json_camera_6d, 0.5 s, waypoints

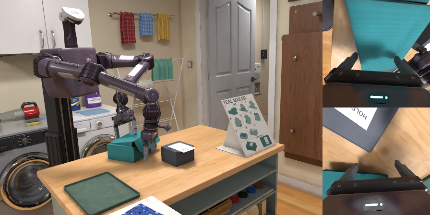R -56 225 1332, -5 97 22, -25 20 -95, 110. L -184 148 1443, 19 93 -31, 81 -33 -49, 110. Base. Camera 1366, -5 -98 -20
{"right": {"position": [-0.056, 0.225, 1.332], "rotation": [0.967, 0.100, -0.234, -0.250, 0.200, -0.947], "gripper": 0.110}, "left": {"position": [-0.184, 0.148, 1.443], "rotation": [0.554, 0.156, 0.818, 0.810, -0.327, -0.486], "gripper": 0.110}, "base": [0.000, 0.000, 0.000]}

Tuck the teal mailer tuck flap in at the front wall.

{"right": {"position": [-0.072, 0.192, 1.331], "rotation": [0.965, 0.140, -0.220, -0.246, 0.207, -0.947], "gripper": 0.110}, "left": {"position": [-0.191, 0.138, 1.444], "rotation": [0.621, 0.115, 0.776, 0.688, -0.554, -0.469], "gripper": 0.110}, "base": [0.000, 0.000, 0.000]}
